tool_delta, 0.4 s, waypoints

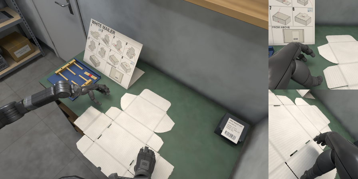R 30 808 178, -2 99 12, 25 -11 96, 96, tips 15 -12 123, 21 106 124, 4 106 125, -13 107 122, -28 104 102. L -175 795 522, 60 75 -28, -48 6 -87, 68, tips 15 -11 124, 21 -83 125, 4 -105 126, -12 -84 122, -28 -86 109. Base. Camera 862, 0 81 59, 100 0 0

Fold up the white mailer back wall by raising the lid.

R561494502486504481500t500500500i500500500m500500499 L512432516516549489493t499500500i500502500m500512500r500501500l500501500 B500500500
